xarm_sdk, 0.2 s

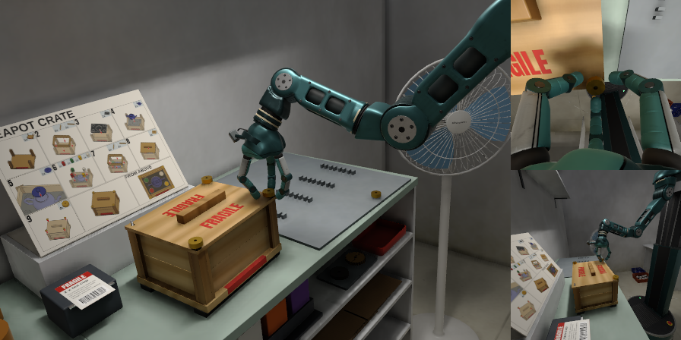R 599 -4 178, 0 -1 -100, -71 -71 1, 44, tips 0 -30 152, 26 15 153, -26 15 153. Base. Camera 147 851 619, 45 -81 -37, -89 -45 -11
arm.set_servo_cartesian([598.7, -4.5, 178.1, 179.4, -0.5, -45.1])
arm.set_gripper_position(251)
arm.move_thumb(0.0, -29.7, 152.3)
arm.move_index(26.2, 15.2, 152.6)
arm.move_middle(-26.3, 15.2, 152.9)
base.move(0.0, 0.0, 0.0)

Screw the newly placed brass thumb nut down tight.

arm.set_servo_cartesian([599.7, -4.6, 177.7, 179.7, 0.0, -22.2])
arm.set_gripper_position(254)
arm.move_thumb(0.0, -30.1, 152.5)
arm.move_index(25.8, 14.6, 152.7)
arm.move_middle(-26.4, 14.9, 153.0)
base.move(0.1, 0.0, 0.0)
